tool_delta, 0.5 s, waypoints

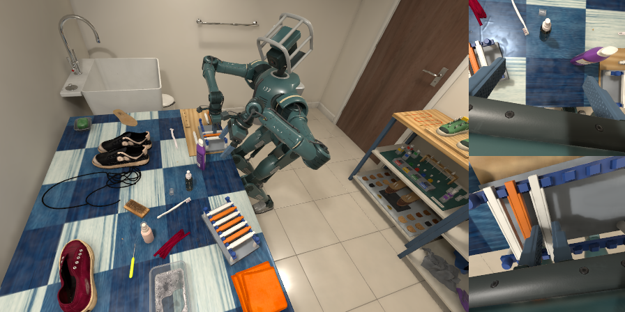R -41 763 998, 0 100 -1, -28 1 96, 15. L 10 579 661, -50 86 -6, -10 1 99, 110. Base. Camera 1594, 7 69 72, 100 -10 0

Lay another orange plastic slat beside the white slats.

R499502492500500500515 L500500500 B500500500
